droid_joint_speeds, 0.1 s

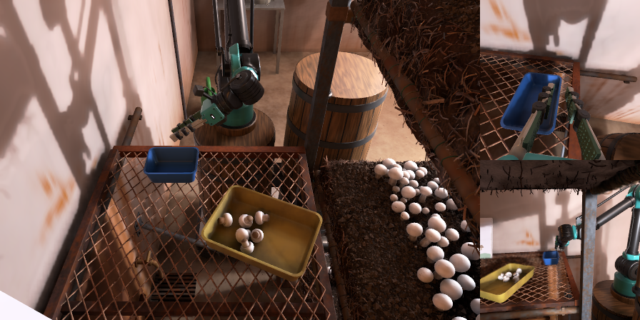R joints -97 -3 120 -56 90 -80, 373 399 1041, 82 10 -56, 2 -99 -15, 24. Camera 180 1212 1714, 0 -72 -70, -100 -1 0

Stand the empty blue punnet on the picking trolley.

[0.01, -0.21, -0.44, 0.03, -0.01, -0.01, 0.45]
